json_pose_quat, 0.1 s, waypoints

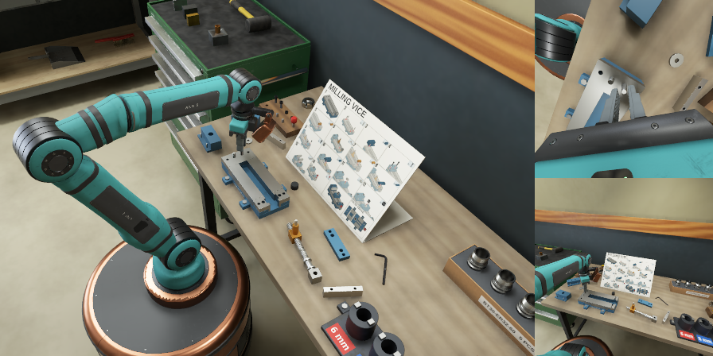R 349 58 906, -5 4 -100, 72 69 -1, 17. Camera -142 -941 1842, 36 62 -70, 87 -50 1
{"arm": {"position": [0.349, 0.058, 0.906], "rotation": [0.028, -0.393, -0.919, -0.008], "gripper": 0.017}}

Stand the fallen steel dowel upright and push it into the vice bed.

{"arm": {"position": [0.349, 0.059, 0.909], "rotation": [0.001, -0.393, -0.920, -0.002], "gripper": 0.000}}
